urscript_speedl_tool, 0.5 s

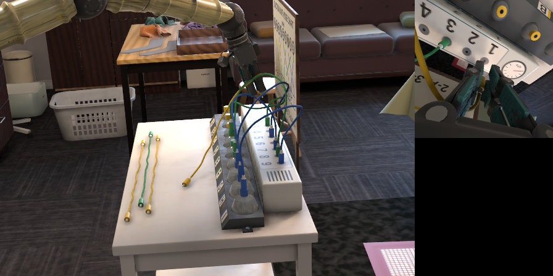R 114 548 1991, 30 95 8, -26 0 97, 12. Base. Camera 1515, -2 33 94, 100 6 0

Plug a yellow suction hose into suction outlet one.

speedl(in_tool([0.029, 0.001, 0.093, 0.01, -0.02, 0.00]), a=5)
rq_move(255)
set_base([0.000, 0.000, 0.000])
